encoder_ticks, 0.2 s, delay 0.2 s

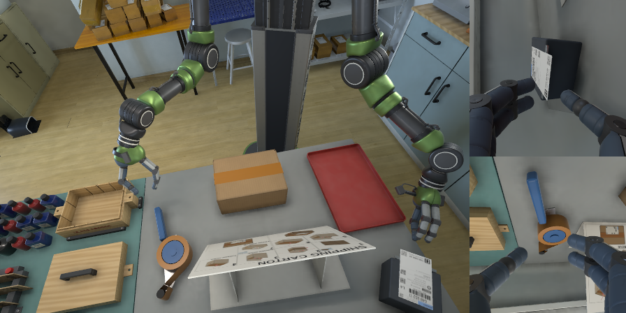R joints 8 9 89 -8 -49 -121, 656 -249 976, 42 38 -83, -64 77 3, 46, tips 0 -32 145, 12 31 146, -12 31 147. L joints 57 11 61 30 -60 -72, 500 570 876, 94 -5 -34, -34 2 -94, 30, tips 0 24 145, 12 -23 146, -12 -23 147. Torso joints 776. Base. Camera 885 228 1611, -53 -30 -79, -36 93 -11
2135,2149,3063,1954,1487,667,46,0,-32,145,12,31,146,-12,31,147,2696,2178,2746,2387,1363,1230,30,0,24,145,12,-23,146,-12,-23,147,776,0,0,2048

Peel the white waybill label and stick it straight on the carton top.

2135,2149,3062,1954,1488,667,46,0,-32,145,12,31,146,-12,31,147,2648,2235,2640,2393,1428,1247,23,0,19,145,12,-19,146,-12,-19,147,776,0,0,2048
